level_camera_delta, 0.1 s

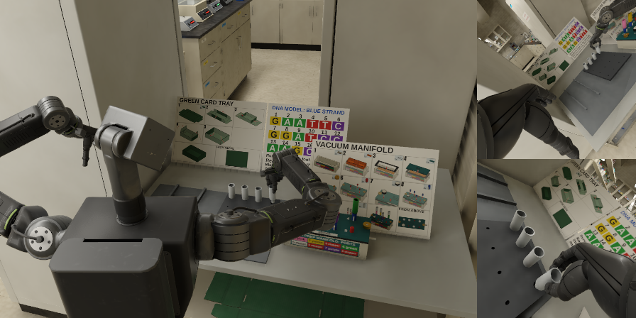R 87 890 1306, -1 100 0, -24 -1 97, 19, tips 13 22 104, 20 54 106, 5 53 105, -8 34 52, -16 31 48. L -446 606 1095, 0 100 0, -46 0 -89, 81, tips 13 10 103, 18 -89 104, 3 -90 105, -11 -90 102, -24 -88 86. Base. Camera 1780, -2 50 86, 100 4 0

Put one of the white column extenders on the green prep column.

R513466489500502500485t501508499i500496499m500497499r500500499l501500500 L500500500500500500500 B500500500
